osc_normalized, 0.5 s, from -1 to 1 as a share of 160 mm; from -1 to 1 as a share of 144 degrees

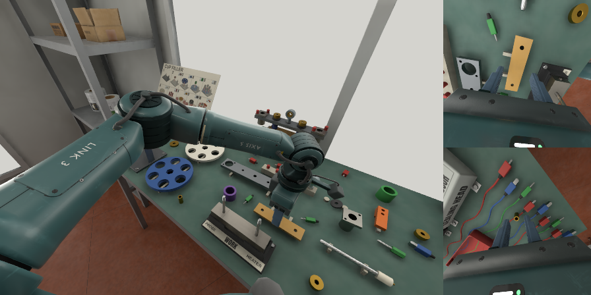R 105 -790 76, 2 0 -100, -86 -51 -2, 30. L 416 -80 58, 0 0 -100, -90 44 0, 56. Base. Camera 114 19 482, 78 17 -60, 22 -98 0

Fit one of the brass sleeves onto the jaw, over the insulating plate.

[0.000, 0.000, 0.000, 0.000, 0.000, 0.000, 0.46, 0.006, 0.011, -0.189, 0.000, 0.000, -0.004, -0.03, 0.000, 0.000, 0.000]
